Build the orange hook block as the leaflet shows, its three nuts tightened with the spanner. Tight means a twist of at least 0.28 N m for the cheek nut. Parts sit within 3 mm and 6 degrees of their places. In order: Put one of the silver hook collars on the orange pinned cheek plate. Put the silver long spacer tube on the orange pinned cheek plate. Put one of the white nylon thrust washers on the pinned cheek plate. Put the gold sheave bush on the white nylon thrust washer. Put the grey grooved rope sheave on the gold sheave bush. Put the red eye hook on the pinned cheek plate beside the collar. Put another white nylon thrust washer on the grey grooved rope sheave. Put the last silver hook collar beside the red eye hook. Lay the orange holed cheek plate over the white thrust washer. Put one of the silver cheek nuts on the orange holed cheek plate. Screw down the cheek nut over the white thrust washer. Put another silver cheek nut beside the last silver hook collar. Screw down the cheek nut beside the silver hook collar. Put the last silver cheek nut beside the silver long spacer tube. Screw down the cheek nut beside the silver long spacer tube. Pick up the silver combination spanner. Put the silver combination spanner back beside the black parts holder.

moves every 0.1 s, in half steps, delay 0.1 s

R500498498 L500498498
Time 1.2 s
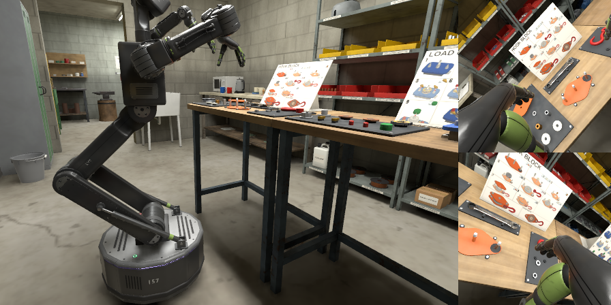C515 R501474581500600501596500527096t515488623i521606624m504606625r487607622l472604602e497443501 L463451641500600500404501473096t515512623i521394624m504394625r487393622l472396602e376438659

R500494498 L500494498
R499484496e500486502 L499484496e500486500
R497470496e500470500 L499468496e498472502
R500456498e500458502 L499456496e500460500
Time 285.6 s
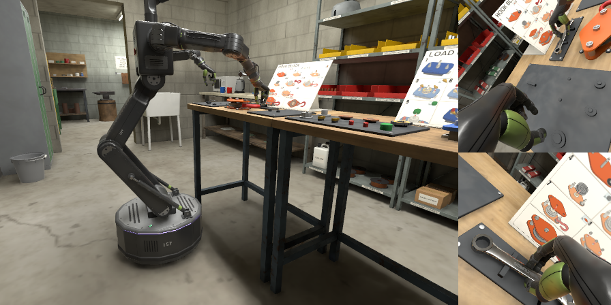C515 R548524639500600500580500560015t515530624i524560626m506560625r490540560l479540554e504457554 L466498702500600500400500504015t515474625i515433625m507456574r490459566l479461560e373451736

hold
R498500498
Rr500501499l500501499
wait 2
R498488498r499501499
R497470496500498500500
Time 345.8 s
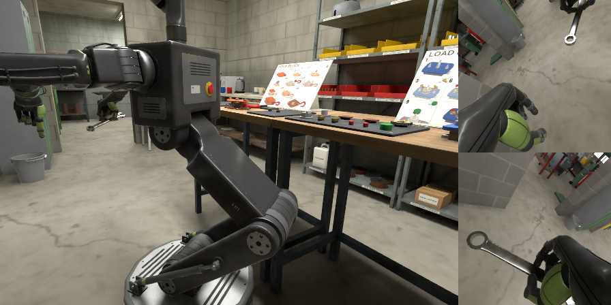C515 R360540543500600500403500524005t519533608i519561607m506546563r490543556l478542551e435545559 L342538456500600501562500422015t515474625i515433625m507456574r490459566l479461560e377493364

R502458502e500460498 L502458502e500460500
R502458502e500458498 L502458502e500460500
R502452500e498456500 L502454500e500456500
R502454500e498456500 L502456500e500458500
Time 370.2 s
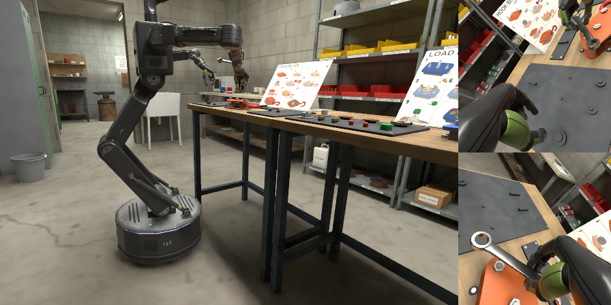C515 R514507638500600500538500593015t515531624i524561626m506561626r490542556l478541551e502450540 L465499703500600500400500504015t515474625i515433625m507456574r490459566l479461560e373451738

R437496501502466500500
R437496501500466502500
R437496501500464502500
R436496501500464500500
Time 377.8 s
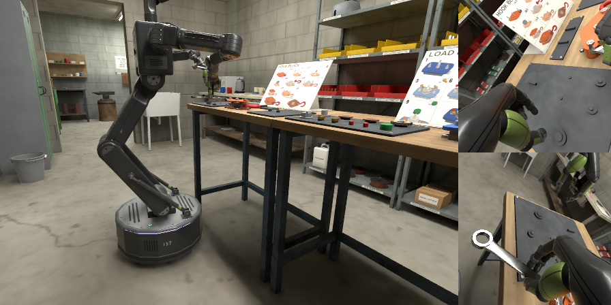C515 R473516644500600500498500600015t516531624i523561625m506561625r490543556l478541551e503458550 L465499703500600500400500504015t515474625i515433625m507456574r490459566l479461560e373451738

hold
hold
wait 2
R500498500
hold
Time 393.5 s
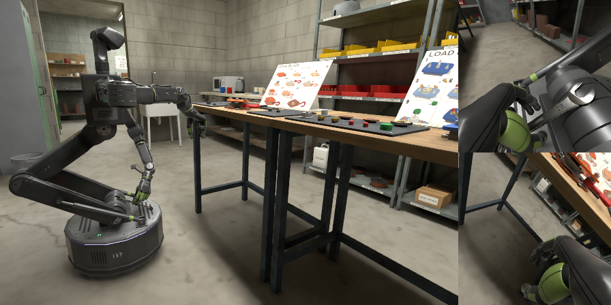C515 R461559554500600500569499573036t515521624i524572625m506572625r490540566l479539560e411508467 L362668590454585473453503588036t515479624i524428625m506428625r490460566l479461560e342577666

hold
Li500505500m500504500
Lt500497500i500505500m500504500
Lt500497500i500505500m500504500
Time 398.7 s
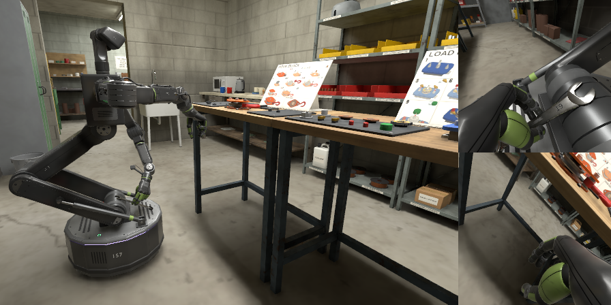C515 R461559554500600500569499573036t515521625i524572625m506572625r490540566l479539560e411508467 L361669590454585473453503588015t515470624i523440626m506439625r490459556l478458551e342578666

L507490503
L507486503e514490512
L509482507e514488516
L511478508
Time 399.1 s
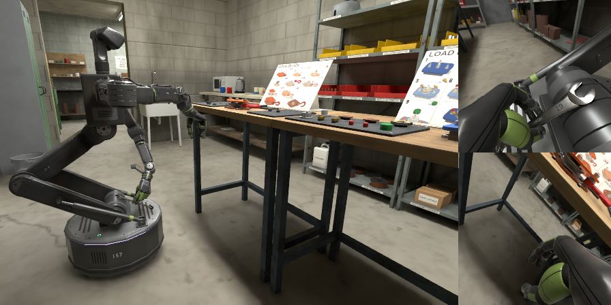C515 R461559554500600500569499573036t515521625i524572625m506572625r490540566l479539560e411508467 L362668590454585473453503588015t515470624i523440626m506439625r490457556l478458551e343577667

L514470510
L516464514
L520460513
L522458515
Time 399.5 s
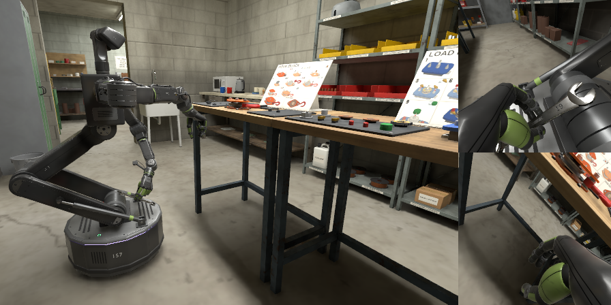C515 R461559554500600500569499573036t515521624i524572625m506572625r490540566l479539560e411508467 L365662592454585473453503588015t515470624i523440626m506439625r490457556l478458551e345574672

L522456513
L520460513
L516468512
L511476508
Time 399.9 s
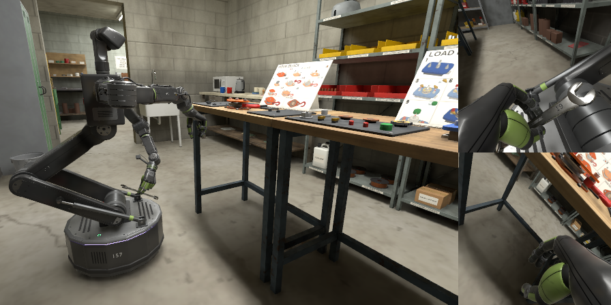C515 R461559554500600500569499573036t515521624i524572625m506572625r490540566l479539560e411508467 L370653595454585473453503588015t515470624i523440626m506439625r490457556l478458551e348569677

L507486505
hold
hold
hold
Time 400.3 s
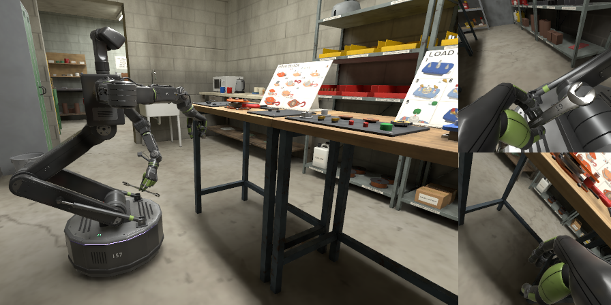C515 R461559554500600500569499573036t515521625i524572625m506572625r490540566l479539560e411508467 L372650596454585472453503588015t515470624i523440626m506439625r490457556l478458551e349568679

L505486505502502498500
L512470512503504495500e519476519
L524450525505506493500e525460533
L531434532505506491500e522452539
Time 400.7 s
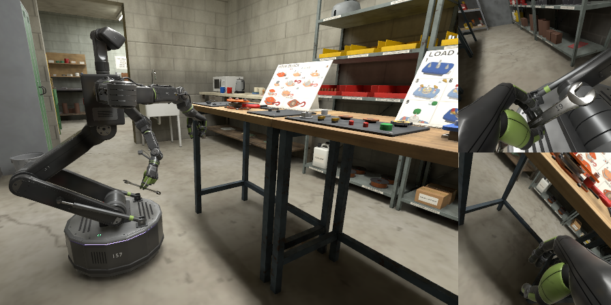C515 R461559554500600500569499573036t515521625i524572625m506572625r490540566l479539560e411508467 L374646598456586475454503589015t515470624i523440626m506439625r490457556l478458551e350565681

L534426539505506491500e516448542
L531426544505508491500e512448541
L529428548506508489500e506448540
L528432551506508489500e498450539
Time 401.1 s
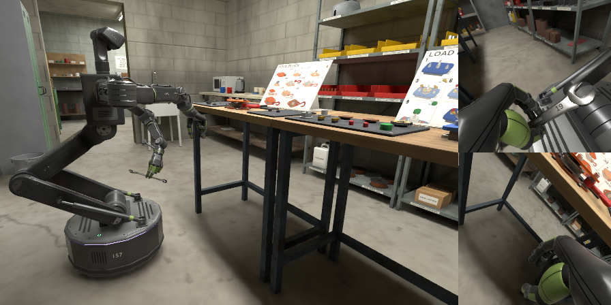C515 R461559554500600500569499573036t515521624i524572625m506572625r490540566l479539560e411508467 L381631606461590480459502591015t515470624i523440626m506439625r490457556l478458551e354554690

L525436557504506489500e491450538
L523438561505506491500
L520440566505508491500
L518444568504508489500
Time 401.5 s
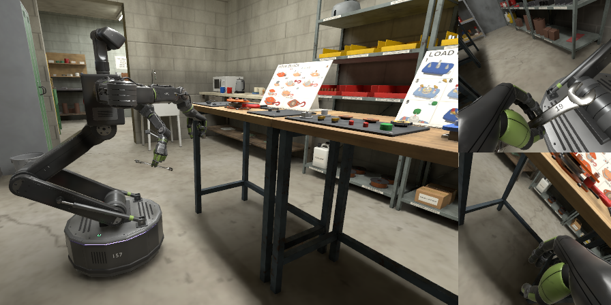C515 R461559554500600500569499573036t515521624i524572625m506572625r490540566l479539560e411508467 L387617619468594486464501593015t515470624i523440626m506439625r490457556l478458551e352543698

L516446570504508489500
L516444570504508489500
L516444568504508489500
L514442567504506489500
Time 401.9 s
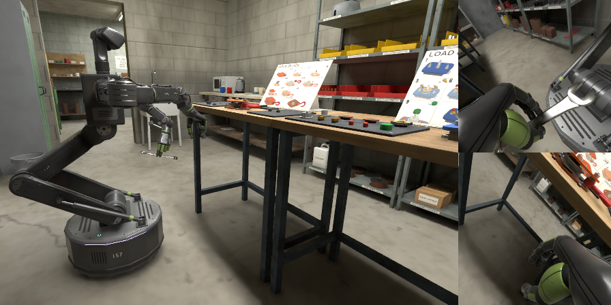C515 R461559554500600500569499573036t515521625i524572625m506572625r490540566l479539560e411508467 L391606634475596491469501595015t515470624i523440626m506439625r490457556l478458551e346534705

L513438563502506490500
R498498500 L511434561502508490500
L508432557504508489500e474460514
L508428553504508489500e474456514
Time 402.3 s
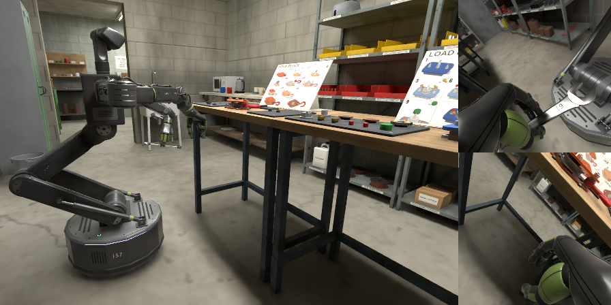C515 R461559554500600500569499573036t515521625i524572625m506572625r490540566l479539560e411508467 L394592647483598494474501597015t515470624i523440626m506439625r490457556l478458551e338526709

L505424548504508489500
L502422544504506489500
L502418540502506490500
L499420536503508492500
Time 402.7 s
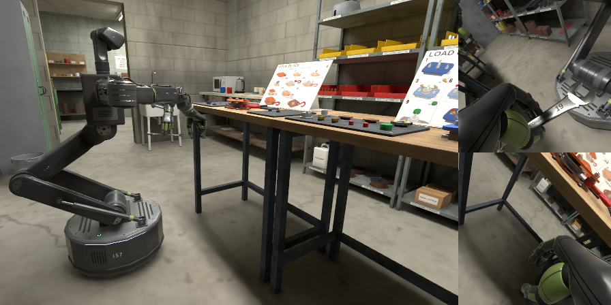C515 R461559554500600500569500573036t515521625i524572625m506572625r490540566l479539560e411508467 L395576658491600498479500598015t515470624i523440626m506439625r490457556l478458551e331518712

L499426535503508492500
L500434530503506492500
L502448524503504493500
L500464516501502496500
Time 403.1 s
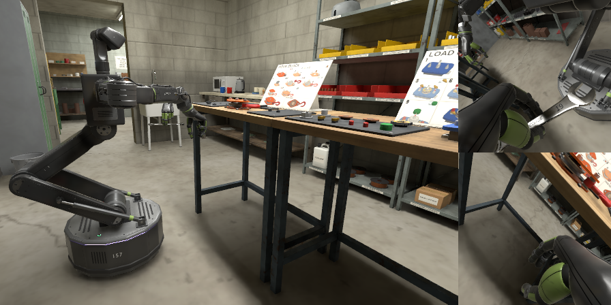C515 R461559554500600500569499573036t515521624i524572625m506572625r490540566l479539560e411508467 L395561665499600500484500599015t515470624i523440626m506439625r490457556l478458551e326513713

L499480508
hold
L500498500
hold
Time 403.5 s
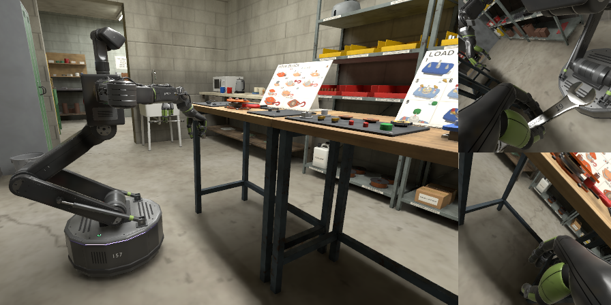C515 R461559554500600500569499573036t515521625i524572625m506572625r490540566l479539560e411508467 L395558666500600500485500599015t515470624i523440626m506439625r490457556l478458551e325512713

L500498500
R500494500 L500492500e502490500
R500484500 L500484500e502482500
R500474500e502476502 L500474500e500472500
R498466500e502468500 L500466500e500464500
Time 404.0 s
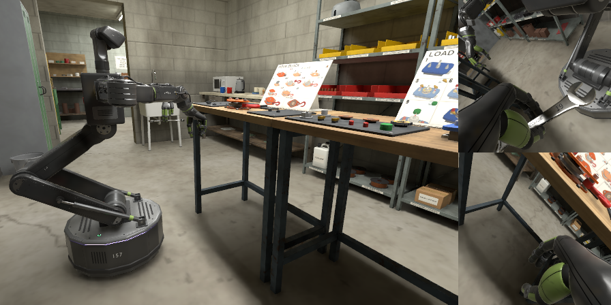C515 R461557554500600500569499573036t515521624i524572625m506572625r490540566l479539560e411506467 L395556666500600500485500599015t515470624i523440626m506439625r490457556l478458551e326510713

R498458500e500458500 L500456500e500456500
R500450500e500454500 L498448500e500452500
R500444500e500454500 L498442500e500452500
R500444500e500454500 L498444500e500454500
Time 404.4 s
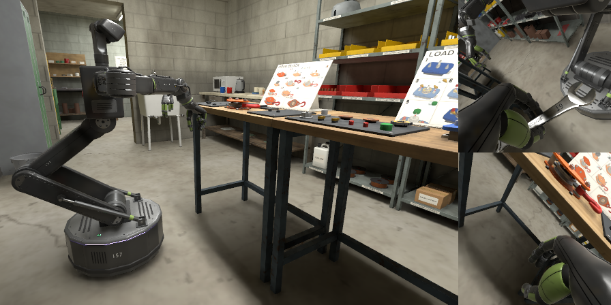C515 R461549554500600500569499573036t515521624i524572625m506572625r490540566l479539560e411498467 L395547666500600500485500599015t515470624i523440626m506439625r490457556l478458551e326501713

R498448498e500454500 L500448500e500454500
R498454498e500456500 L500454498e500454500
R498456500e502456502 L500454498e500456500
R500456500e502456502 L500454500e500456500
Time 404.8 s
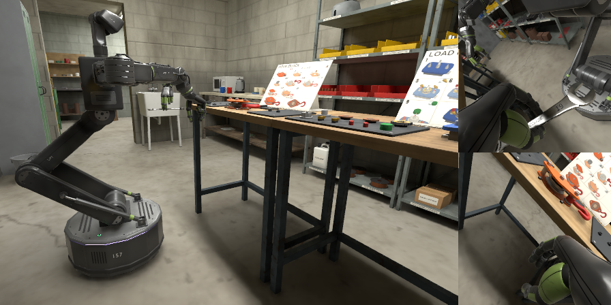C515 R461538554500600500569500573036t515521624i524572625m506572625r490540566l479539560e411488467 L395536666500600500485500599015t515470624i523440626m506439625r490457556l478458551e325491713

R500454500e502454502 L498454500e500454500
R500454500e502454500 L498452500e500454500
R498452500e502454500 L498452500e500454500
R498454498e500456500 L500452500e500456500
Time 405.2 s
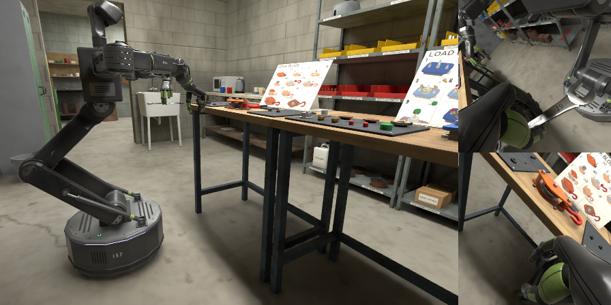C515 R461528554500600500569500573036t515521625i524572625m506572625r490540566l479539560e411478467 L395527666500600500485500599015t515470624i523440626m506439625r490457556l478458551e325481713

R498454498e500456500 L500454500e500456500
R500454500e502456502 L498454498e500456500
R500452500e502456502 L498452498e500454500
R498456500e502456502 L498454500e500456500
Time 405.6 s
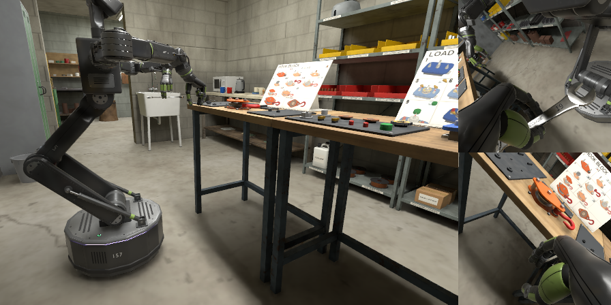C515 R461518554500600500569500573036t515521624i524572625m506572625r490540566l479539560e411469467 L395517666500600500485500599015t515470624i523440626m506439625r490457556l478458551e326472713

R498456498e500456500 L498454500e500456500
R498454498e500456500 L498454500e500456500
R498454498e500456500 L498454500e500456500
R498454500e502456502 L498454498e500456500
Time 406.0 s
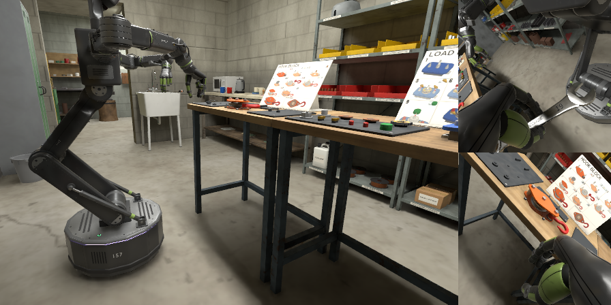C515 R461509554500600500569500573036t515521625i524572625m506572625r490540566l479539560e411459467 L395508666500600500485500599015t515470624i523440626m506439625r490457556l478458551e325462713

R498458500e502456502 L498456498e500456500
R498464500e502456502 L498464498e500458500
R498474498e500468500 L498474500e500468500
R498486498e500484500 L498486500e500484500
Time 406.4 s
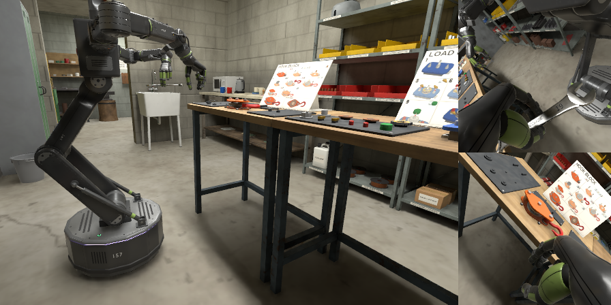C515 R461500554500600500569500573036t515521624i524572625m506572625r490540566l479539560e411450467 L396499666500600500484500599015t515470624i523440626m506439625r490457556l478458551e325453713

hold
hold
hold
L498494498
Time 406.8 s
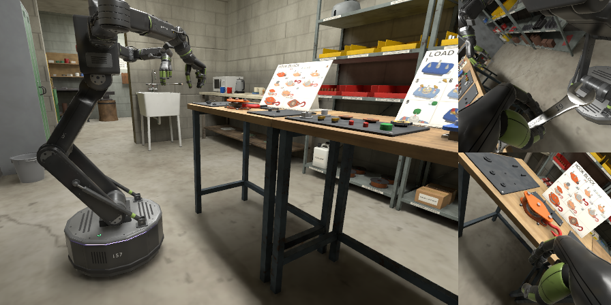C515 R461499554500600500569500573036t515521624i524572625m506572625r490540566l479539560e411448467 L396498666500600500485500599015t515470624i523440626m506439625r490457556l478458551e325451713

hold
B501499499
B506497498
B514494495
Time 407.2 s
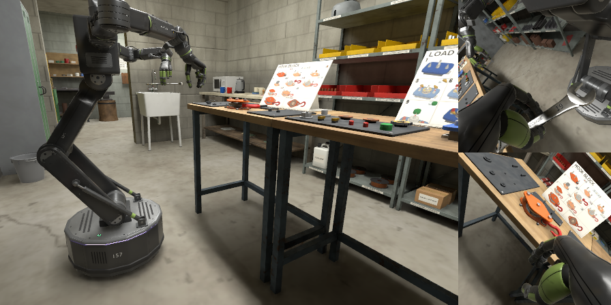C515 R461499554500600500569500573036t515521625i524572625m506572625r490540566l479539560e411448467 L396498666500600500485500599015t515470624i523440626m506439625r490457556l478458551e326451713

Li499507498r500500499 B522490491
B530486488
R506502499 B537483485
B542481483
